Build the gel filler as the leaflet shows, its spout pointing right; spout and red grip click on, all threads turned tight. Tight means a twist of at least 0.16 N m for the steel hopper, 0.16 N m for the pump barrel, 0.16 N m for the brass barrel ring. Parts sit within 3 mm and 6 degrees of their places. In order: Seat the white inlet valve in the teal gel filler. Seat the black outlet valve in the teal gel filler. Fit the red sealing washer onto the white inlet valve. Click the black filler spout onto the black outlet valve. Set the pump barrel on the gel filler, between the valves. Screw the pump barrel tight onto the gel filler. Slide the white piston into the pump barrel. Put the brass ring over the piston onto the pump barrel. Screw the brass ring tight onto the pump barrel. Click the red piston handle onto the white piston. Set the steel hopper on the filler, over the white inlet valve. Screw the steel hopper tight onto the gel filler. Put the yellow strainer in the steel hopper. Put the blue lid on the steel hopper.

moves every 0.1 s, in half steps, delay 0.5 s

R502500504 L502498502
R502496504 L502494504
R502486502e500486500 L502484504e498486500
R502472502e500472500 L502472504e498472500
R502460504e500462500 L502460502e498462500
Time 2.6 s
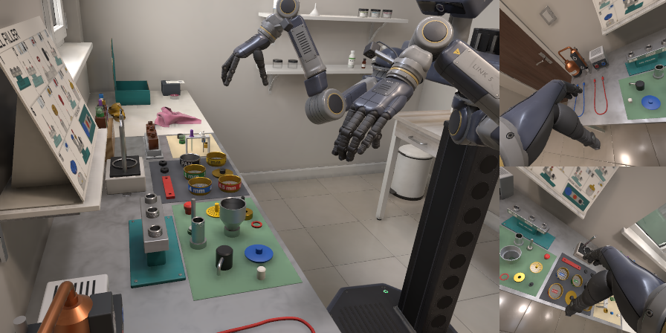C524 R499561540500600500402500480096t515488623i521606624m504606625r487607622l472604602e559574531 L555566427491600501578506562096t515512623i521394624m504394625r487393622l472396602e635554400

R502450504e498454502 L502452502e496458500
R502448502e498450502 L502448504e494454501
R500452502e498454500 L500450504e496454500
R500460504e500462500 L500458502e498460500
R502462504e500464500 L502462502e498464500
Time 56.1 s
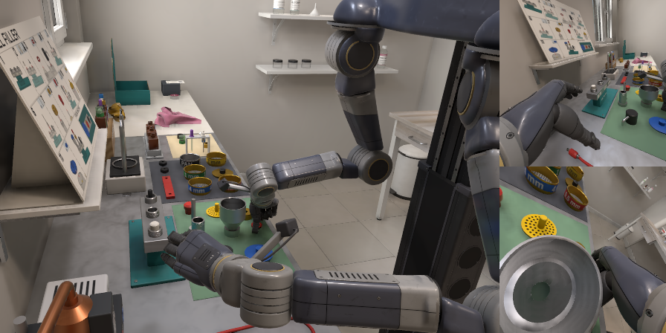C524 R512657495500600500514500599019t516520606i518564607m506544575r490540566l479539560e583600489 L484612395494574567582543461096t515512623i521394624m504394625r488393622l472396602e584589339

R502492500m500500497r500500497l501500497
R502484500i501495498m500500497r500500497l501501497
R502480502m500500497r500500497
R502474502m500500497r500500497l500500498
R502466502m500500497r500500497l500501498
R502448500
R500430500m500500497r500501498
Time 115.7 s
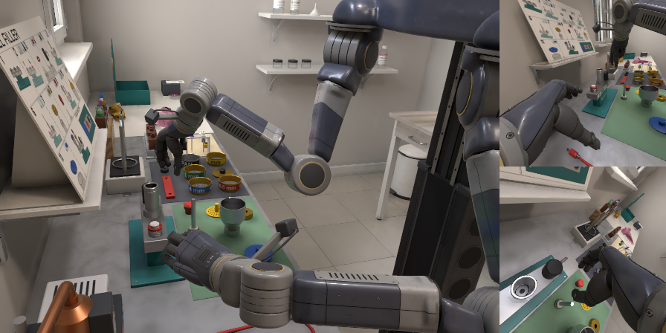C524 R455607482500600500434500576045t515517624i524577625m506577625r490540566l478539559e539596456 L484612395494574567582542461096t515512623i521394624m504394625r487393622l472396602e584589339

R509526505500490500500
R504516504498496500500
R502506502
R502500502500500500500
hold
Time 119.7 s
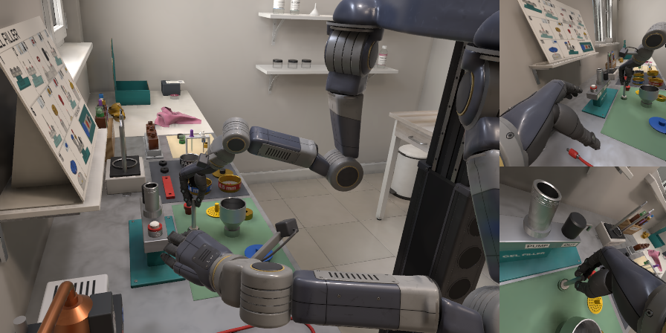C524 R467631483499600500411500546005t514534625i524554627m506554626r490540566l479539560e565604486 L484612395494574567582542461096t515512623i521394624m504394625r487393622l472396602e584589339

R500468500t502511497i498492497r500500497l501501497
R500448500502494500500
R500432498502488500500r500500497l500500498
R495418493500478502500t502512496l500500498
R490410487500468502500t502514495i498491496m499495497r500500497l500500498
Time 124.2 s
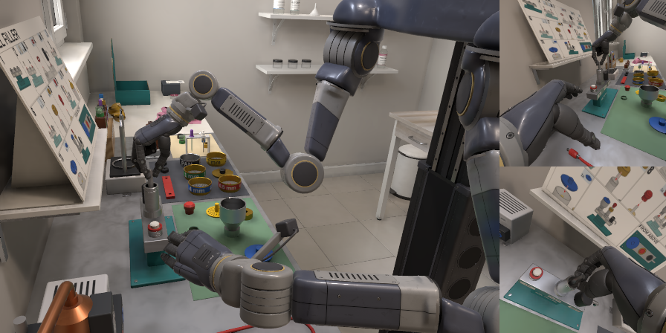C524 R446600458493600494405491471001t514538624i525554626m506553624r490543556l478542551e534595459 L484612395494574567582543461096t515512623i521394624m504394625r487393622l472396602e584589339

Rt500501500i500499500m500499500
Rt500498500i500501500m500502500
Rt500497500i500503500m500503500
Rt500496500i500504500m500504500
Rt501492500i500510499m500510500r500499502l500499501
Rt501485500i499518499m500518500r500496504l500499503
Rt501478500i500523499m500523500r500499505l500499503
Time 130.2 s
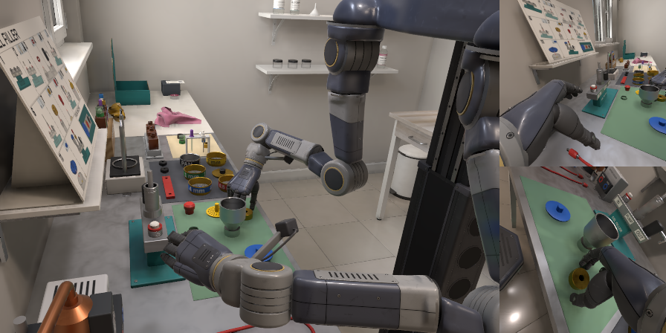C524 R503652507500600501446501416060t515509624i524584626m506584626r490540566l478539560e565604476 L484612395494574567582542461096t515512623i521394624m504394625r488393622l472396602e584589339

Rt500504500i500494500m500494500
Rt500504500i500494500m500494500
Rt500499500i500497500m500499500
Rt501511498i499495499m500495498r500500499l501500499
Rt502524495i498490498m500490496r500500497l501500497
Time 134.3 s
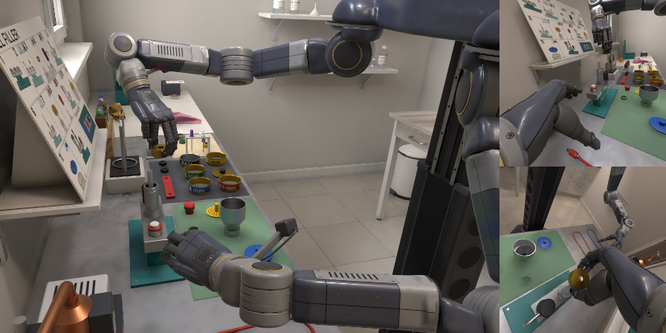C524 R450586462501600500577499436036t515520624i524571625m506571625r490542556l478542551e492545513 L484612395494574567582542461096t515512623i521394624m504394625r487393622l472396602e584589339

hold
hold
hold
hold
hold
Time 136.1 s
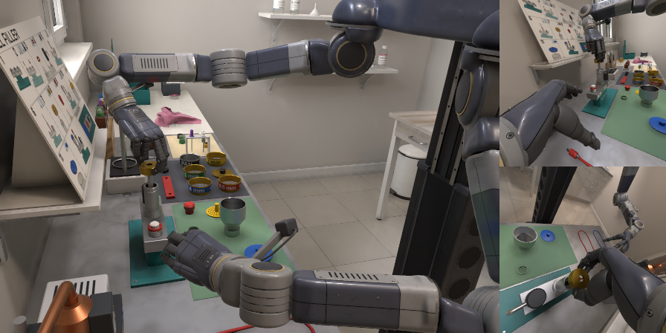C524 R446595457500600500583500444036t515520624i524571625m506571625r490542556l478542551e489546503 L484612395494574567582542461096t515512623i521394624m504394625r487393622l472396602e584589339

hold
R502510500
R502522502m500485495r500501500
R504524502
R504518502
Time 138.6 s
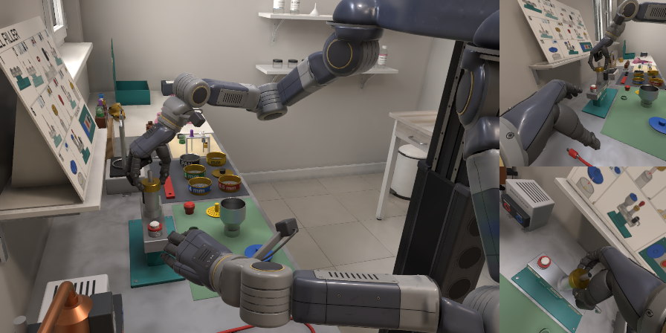C524 R445606458501600500406501467036t514520624i525571625m506572625r490543556l478542551e517574527 L484612395494574567582542461096t515512623i521394624m504394625r488393622l472396602e584589339

R504500500502594500500e459492420
R504500500500578500500e463480440
R504500498500566500500e445432474
R504502498500568500500e426384488
R502500502500582500500e431370474
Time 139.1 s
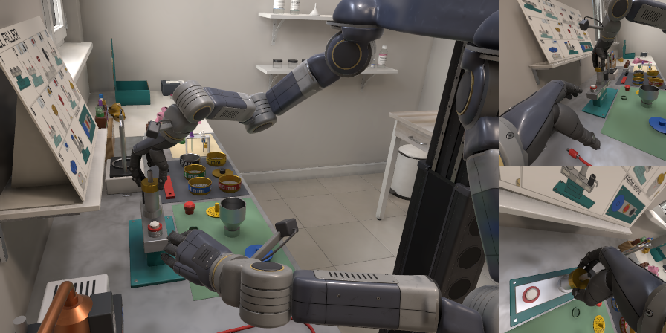C524 R445606458501600499414501551036t515520624i525571625m506571625r490543556l478542551e508576512 L484612395494574567582542461096t515512623i521394624m504394625r487393622l472396602e584589339

R502500502500588500500e453396457
R502500500500578500500e473432453
R502498500500558500500e486458463
R502498502500530500500
Rt505531490i497482495
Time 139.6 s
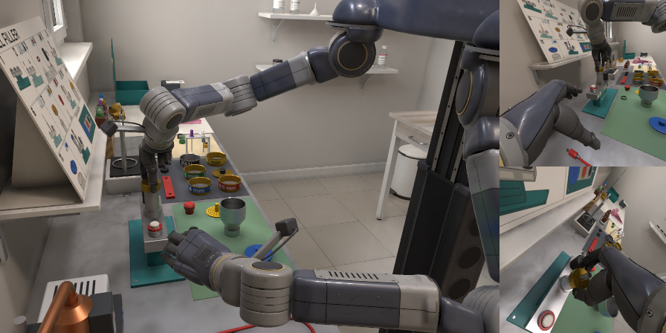C524 R446606458500600499470501595036t515521624i525572625m506572625r490543556l478542551e494562500 L484612395494574567582542461096t515512623i521394624m504394625r488393622l472396602e584589339

hold
hold
hold
hold
R500500502
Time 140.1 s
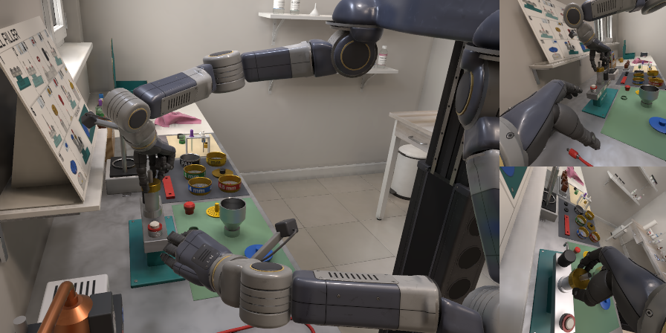C524 R446606458500600500522500597036t515520624i525572625m506572625r490543556l478542551e486545491 L484612395494574567582542461096t515512623i521394624m504394625r487393622l472396602e584589339

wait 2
Rt503521495i498488497m500490497
Rt501505499i500497499m500497499
Rt500499500i500501500m500501500
Rt500498500i500502500m500502500
Rt500497500i500504500m500504500
R502500502t500496500i500505500m500505500r500500501l500500501
R502500502t500492500i500508500m500509500r500499502l500498504
Rt500494500i499506500m500507500r500498506l500499503
Rt500497500m500504500r500499504l501498505
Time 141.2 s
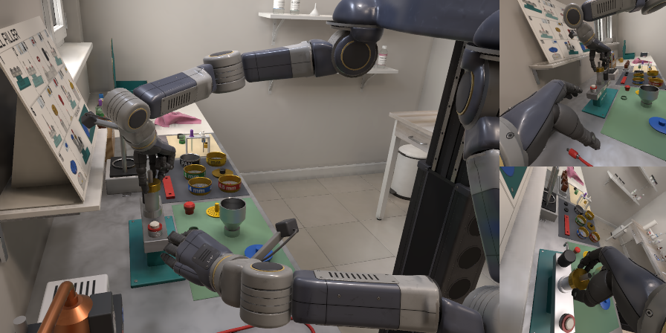C524 R446606458500600500522500598040t515518624i525573625m506573625r490543556l478542551e487545491 L484612395494574567582543461096t515512623i521394624m504394625r488393622l472396602e584589339

Rl501500503
R502500500498492498500i500501500r500500502l500500503
R502500502498470498500l500500502
R502498502500444500500r500500502e502484534
R502498502500420502500r500500502l500500501
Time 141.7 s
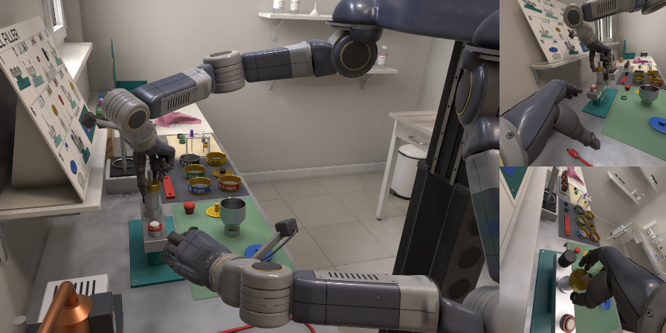C524 R446606458500600500522500598056t515511624i524582625m506583625r490541561l478540554e486545491 L484612395494574567582542461096t515512623i521394624m504394625r488393622l472396602e584589339

R502498502500406500500l500500501e507472560
R502498502500400500500r500500502
R502498502500400500500e521472578
R502498502500400500500r500499501l501499501e527470579
R502498500500400500500r500499501
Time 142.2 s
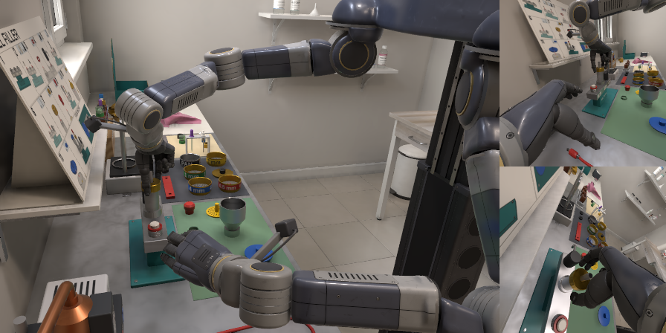C524 R445606458501600499491501600057t515511624i524582625m506583625r490541563l478540558e487544495 L484612395494574567582542461096t515512623i521394624m504394625r488393622l472396602e584589339

R502500500498400500500e541470580
R502500500498400500500
R502498502498404500500e543472564
R502498500498410500500
R500498500498426500500e518452518
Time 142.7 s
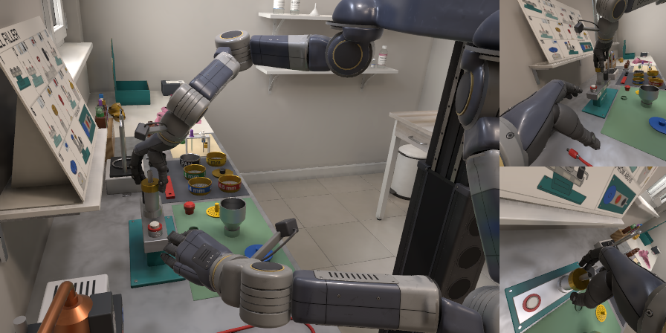C524 R445606458501600500413500550057t515511624i524582625m506583625r490541565l479539559e491536515 L484612395494574567582542461096t515512623i521394624m504394625r487393622l472396602e584589339

R498496500498444500500
R498496500498452500500
R498498500500452500500
R498498502500450500500
R500498500498450500500e514574521 Le498498500
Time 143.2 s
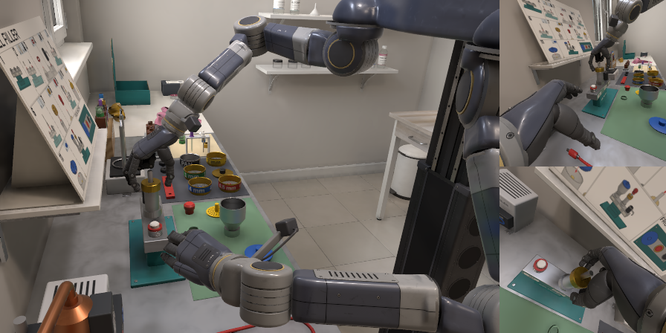C524 R446607458501600501410501457057t515511624i524582625m506583625r490540566l479539560e503524534 L484612395494574567582542461096t515512623i521394624m504394625r487393622l472396602e584589339

R502498500498450500500e516596516
R504498500500446502500e510602499
R504498500500432502500e498596478
R502500500500416500500
R502500500500406500500
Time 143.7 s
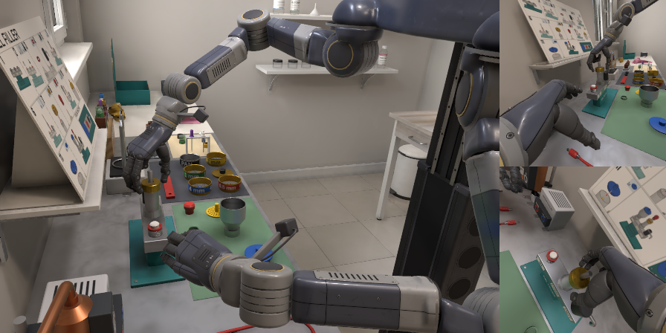C524 R445606458501600501435501424057t515511624i524582625m506583625r490540566l479539560e505524535 L484612395494574567582542461096t515512623i521394624m504394625r487393622l472396602e584589339

R502500500500400500500
R502500498500398500500e435486405
R502498500500398502500
R502496500502410502500e448470397
R502496500502428500500
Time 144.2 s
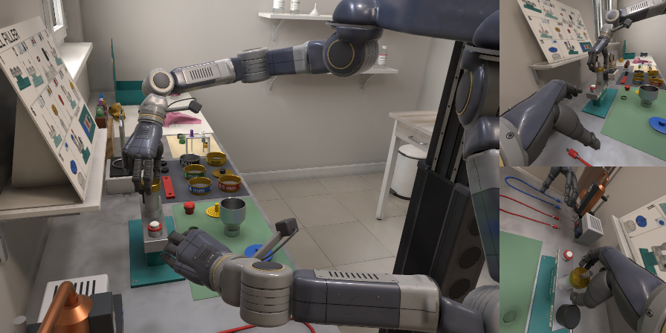C524 R445606458501600500503500400057t515511624i524582625m506583625r490540566l479539560e503548530 L484612395494574567582542461096t515512623i521394624m504394625r488393622l472396602e584589339

R502496502500456500500
R504500502500482500500
hold
hold
Rt500502500i500498500m500498500
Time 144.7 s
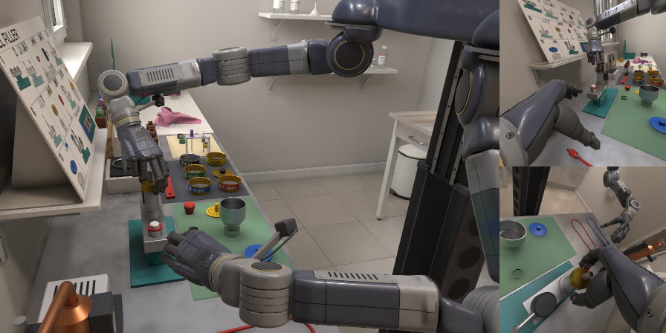C524 R445606458501600500578499437057t515511624i524582625m506583625r490540566l479539560e489543505 L484612395494574567582542461096t515512623i521394624m504394625r487393622l472396602e584589339

R502498502t500506500i500495500m500495500
Rm500495500
Rt500505500i500495500m500495500
Rt500504500i500495500m500495500
Rt500504500i500495500m500495500
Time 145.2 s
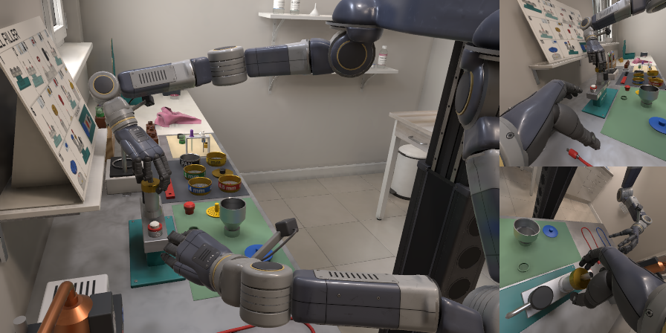C524 R445606458501600500583499444057t515511624i524582625m506583625r490540566l479539560e488543502 L484612395494574567582542461096t515512623i521394624m504394625r487393622l472396602e584589339

Ri500495500m500498500
Rt500504500i500501500m500500499
Rt500501500i500499500m500498499
Rt501513498i499493499m500492498r500500498l500501498
Rt502524494i498486497m500486496r500500497l500500497
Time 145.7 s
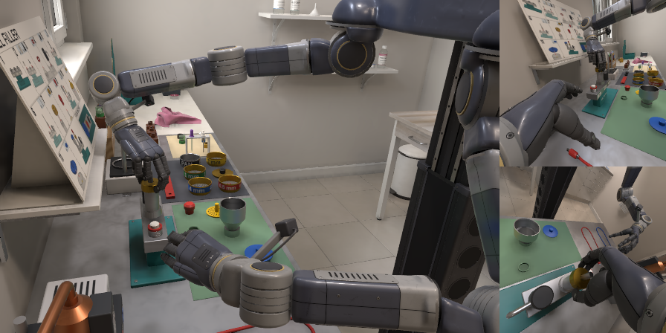C524 R445606458501600500583499444042t515518624i524575625m506576626r490540566l479539560e488543502 L484612395494574567582542461096t515512623i521394624m504394625r487393622l472396602e584589339

Rt503529491i498483496m500483495l501500497
Rr500500497l501500497
R502498500500518502500t502529491i498483496m500483495r500500497
R502500502500544502500l500500498e516506551
R502500502500570500500r499500497l500500498
R502500502500590500500l500500498e545512596
R500500502500600500500
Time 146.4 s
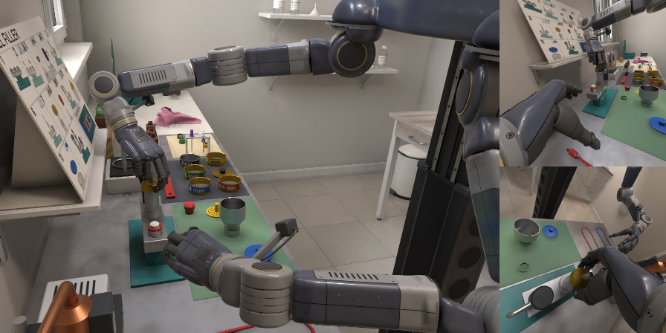C524 R445606458501600500583499444036t516522624i524573625m506574625r491540563l479539557e488543502 L484612395494574567582542461096t515512623i521394624m504394625r487393622l472396602e584589339

R500500502500604500500r500501498l500501498
R500500502500602502500e557496578
R500500502500600502500e541458562
R500500502500586500500i498484496r500501499l500501499e518422538
R500500502500564500500e497398512
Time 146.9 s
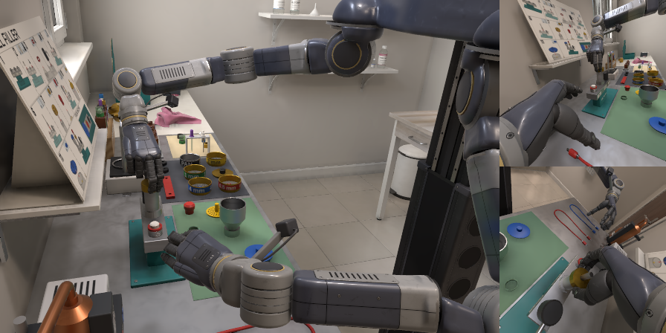C524 R446606458500600500538500408036t515522624i524573625m507574625r490540559l479539553e494545518 L484612395494574567582542461096t515512623i521394624m504394625r487393622l472396602e584589339

R500500502500552502500e489398493
R500500502500550502500t502530490r500501499l500501500
R500500504500548500500
R502500504500546500500e482436464
R502500502502544500500
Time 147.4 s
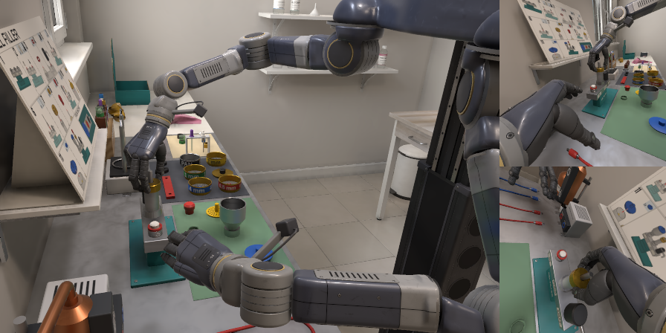C524 R446606458501600500454501411036t515522624i524572625m507573625r490541557l478541551e506538537 L484612395494574567582543461096t515512623i521394624m504394625r487393622l472396602e584589339

R502500502502542500500
R502500504500544500500
R502500504500558500500
R500500502500580500500e473538473
R500500502500596500500
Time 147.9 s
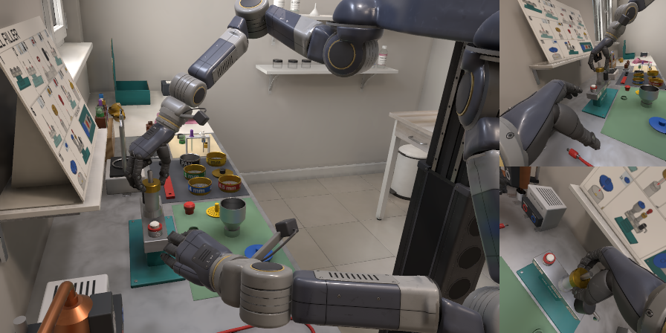C524 R446606458500600500420500440036t515522624i524572625m507573625r490542556l478542551e503515531 L484612395494574567582543461096t515512623i521394624m504394625r488393622l472396602e584589339

R500500502502600500500e454530431
R500500502502602500500
R500500502502602500500e458532416
R502500502500602500500 Le498494496
R502500504500602500500e475532422
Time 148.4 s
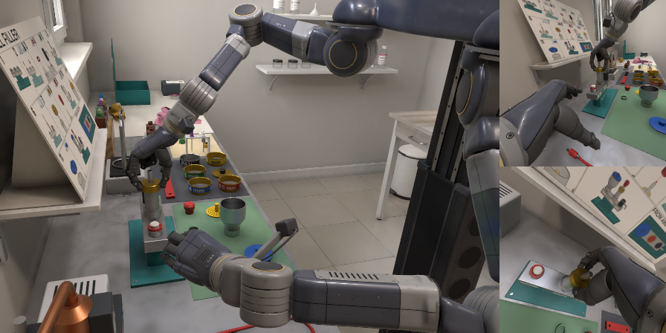C524 R446606458500600499400500494036t515521624i524572625m507573625r490542556l478542551e499520528 L484612395494574567582542461096t515512623i521394624m504394625r488393622l472396602e584589339

R502498504502602500500t505531490r499501499
R502500502502602500500
R502500502500592500500e493528440
R502498502500574500500
R502498502500550500500
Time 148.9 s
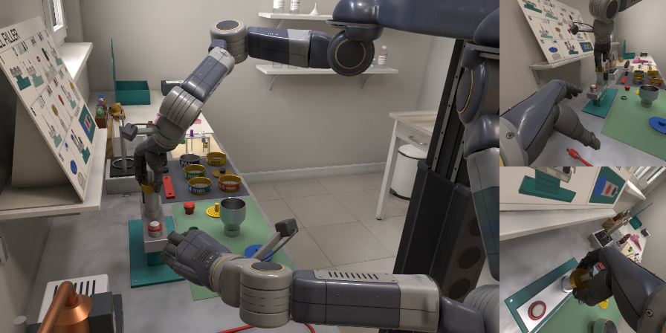C524 R445607458500600499439500579036t514521624i524571625m507573625r490542556l478542551e488529508 L484612395494574567582542461096t515512623i521394624m504394625r487393622l472396602e584588339

R502498502500522500500
hold
hold
hold
hold
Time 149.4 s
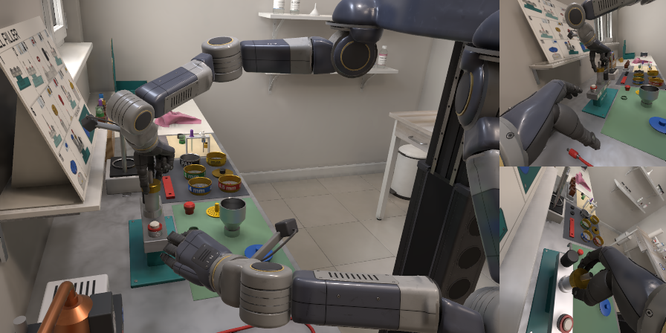C524 R445607458500600500517500598036t515521624i524572625m507573625r489543556l478542551e485537491 L484612395494574567582542461096t515512623i521394624m504394625r487393622l472396602e584589338

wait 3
Rt502516497i499493499m499492498
Rt500499500i500499500m500499500
Rt500498500i500501500m500501500
R502498500t500498500i500503500m501503500
Rt500497500i500504500m500504500
Rt500493500i500508500m500508500r500499502l500499501
Rt500493500i500507500r501497503l501498505
Rr500498506l500499503
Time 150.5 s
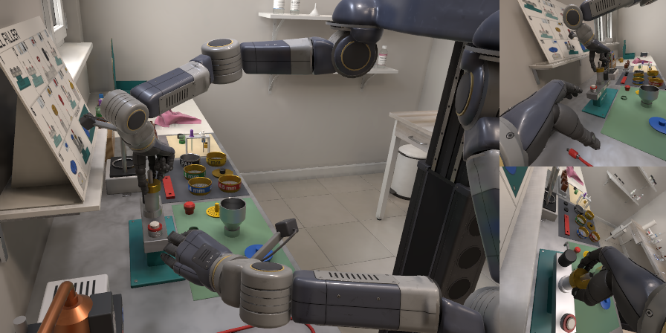C524 R445607458500600500522500597039t515519624i524572626m506573626r489543556l478542551e485538490 L484612395494574567582542461096t515512623i521394624m504394625r487393622l472396602e584589338

Ri499502500r500499504l501499505
Rl501499504
R502498502500486500500r500500502
R502498502500462500500r500500502l501499503
R502498502498436500500t500501500r500500502e502478536
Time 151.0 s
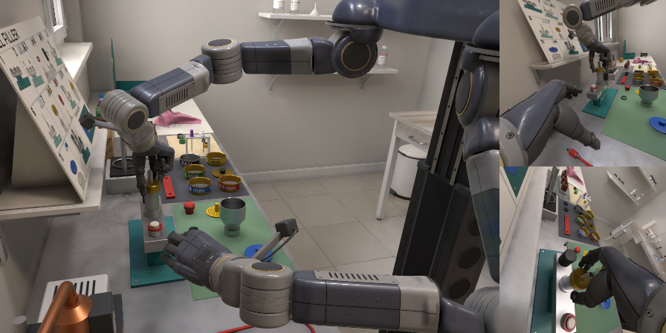C524 R445606458500600500522500597054t515512624i524581626m507582626r490541558l478540554e485538490 L484612395494574567582542461096t515512623i521394624m504394625r488393622l472396602e584589338

R502500502498414500500r500500502l500500501
R502498502500402500500r500500502e509466559
R504498502500400500500r500500502
R504498502500400500500e520468570
R502500502500400500500e526464573
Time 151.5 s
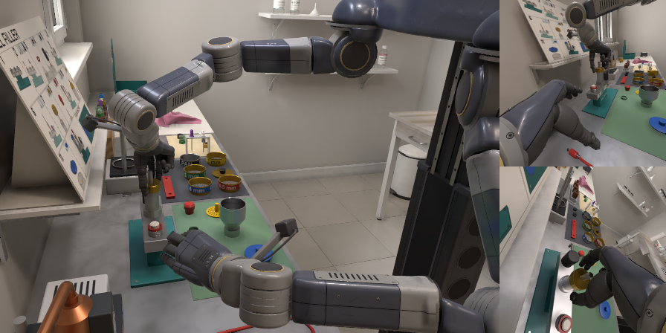C524 R445606458500600500502500600057t515511624i523582626m507583626r490540563l479539559e485538492 L484612395494574567582542461096t515512623i521394624m504394625r487393622l472396602e584589338

R502500502500400500500
R504500502498400500500e541472576
R502498502498400500500
R502498502498402498500e543468558
R502498500498414498500
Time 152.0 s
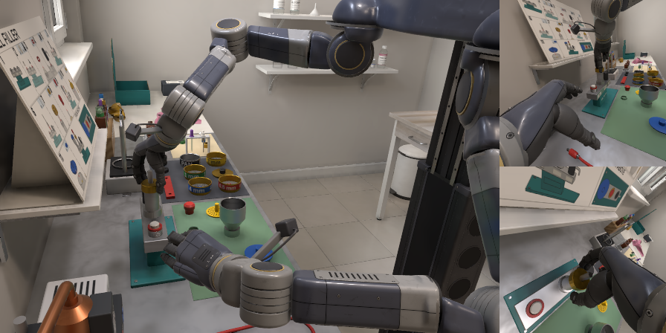C524 R446606458500600500421500561056t515511624i523582626m507583626r490540566l478539560e489529509 L484612395494574567582542461096t515512623i521394624m504394625r487393622l472396602e584589338

R498496500498436500500e513456505
R498496500498452502500e506466497
R498496500498458502500e507496507
R500498502500458500500e508524517
R500500502500456500500e514558531
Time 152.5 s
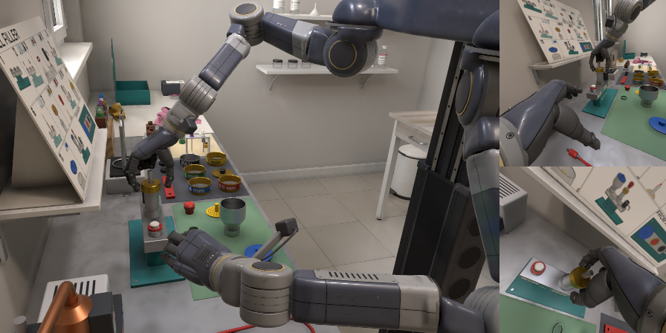C524 R446607458501600501406502465056t515511624i523582626m507583626r490540566l478539560e501518530 L484612395494574567582542461096t515512623i521394624m504394625r487393622l472396602e584589338

R502500500500454500500e518594536
R502498500500452500500e519604528
R502498500500450500500e511600507
R502498498500440500500e505602489
R502500500500426500500
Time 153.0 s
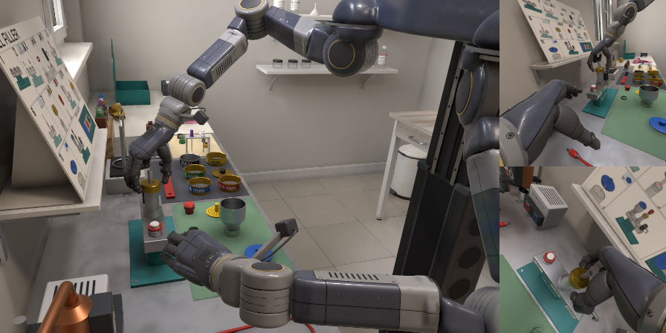C524 R446607458501600500430501429056t515511624i523582626m507583626r490540566l478539560e504519534 L484612395494574567582543461096t515512623i521394624m504394625r488393622l472396602e584589338

R502502500500414500500
R502498500500404502500
R502498500500398502500
R502500500500398500500e436484399
R504498500500404500500
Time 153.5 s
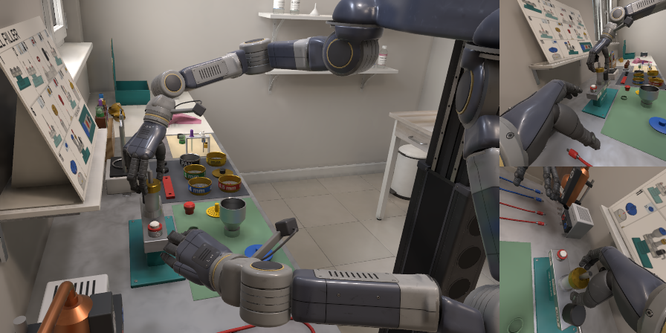C524 R446606458501600500469500405056t515511624i523582626m507583626r490540566l478539560e507542536 L484612395494574567582542461096t515512623i521394624m504394625r487393622l472396602e584588338

R502496500500418500500e457470402
R502496500502440500500
R502496500502470502500
hold
hold
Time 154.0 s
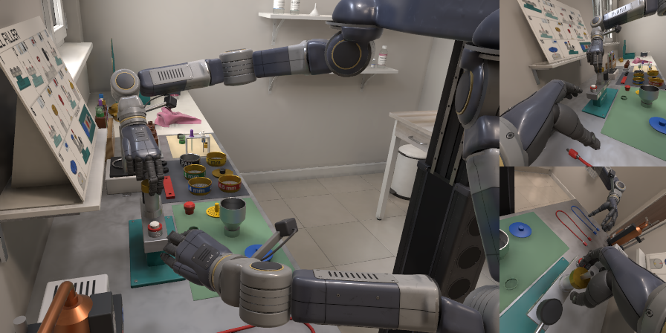C524 R445607458501600499557499418056t515511624i523582626m507583626r490540566l478539560e494546517 L484612395494574567582542461096t515512623i521394624m504394625r488393622l472396602e584588338

R502498504500500500500
hold
hold
hold
Rt500502500i500498500m500498500
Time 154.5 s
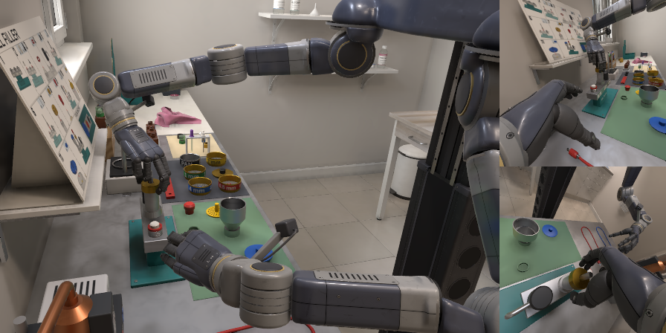C524 R445606458501600500583499444056t515511624i523582626m507583626r490540566l478539560e488542502 L484612395494574567582542461096t515512623i521394624m504394625r487393622l472396602e584589338

Rt500505500i500495500m500494500
hold
Rt500505500i500495500m500494500
Rt500504500i500495500m500494500
Rt500504500i500495500m500494500
Rt500504500i500498500m500499499
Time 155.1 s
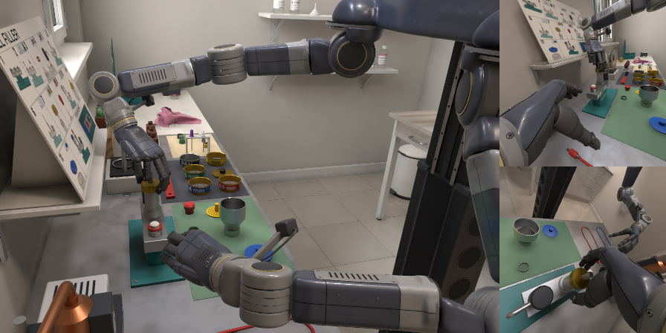C524 R445606458501600500583499444052t515513624i523580626m507580626r490540566l478539560e488542502 L484612395494574567582542461096t515512623i521394624m504394625r487393622l472396602e584589338

Rt500504500i500501500
Rt500511498i500493499m499492498r500500499
Rt502527492i499484496m499483495r500500497l501500497
Rt504540484i498476493m499476491
R502500502500518500500t505541483i497476493m499477491r500500497
